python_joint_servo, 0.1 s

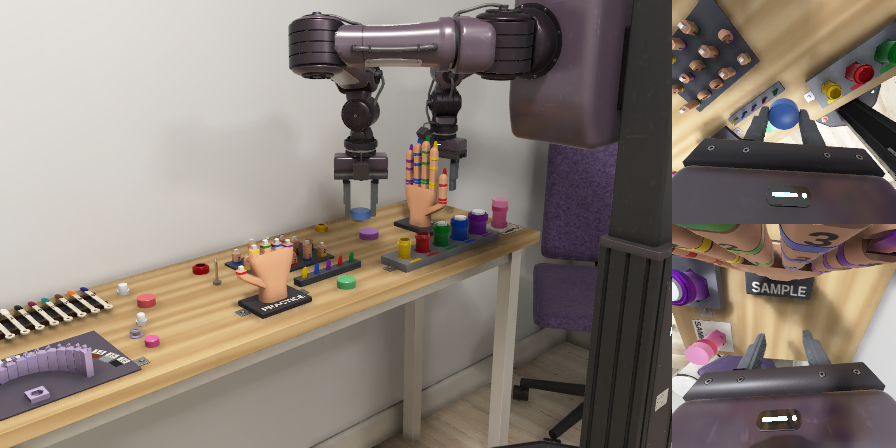R joints 92 30 -115 84 -66 4 44, 525 -168 856, 0 0 -100, 98 18 1, 53. L joints 92 52 -108 113 -74 -6 108, 418 219 892, 0 0 -100, -66 -75 0, 43. Torso joints 756. Base. Camera -686 1259 1364, 71 -63 -31, -66 -75 -1
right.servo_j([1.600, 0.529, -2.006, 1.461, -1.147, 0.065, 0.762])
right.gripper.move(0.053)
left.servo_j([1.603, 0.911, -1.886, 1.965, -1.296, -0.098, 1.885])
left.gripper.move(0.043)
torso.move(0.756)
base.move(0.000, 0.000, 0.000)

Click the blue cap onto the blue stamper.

right.servo_j([1.597, 0.529, -2.007, 1.460, -1.144, 0.063, 0.761])
left.servo_j([1.597, 0.734, -1.913, 1.976, -1.263, -0.111, 2.068])
left.gripper.move(0.032)
torso.move(0.757)
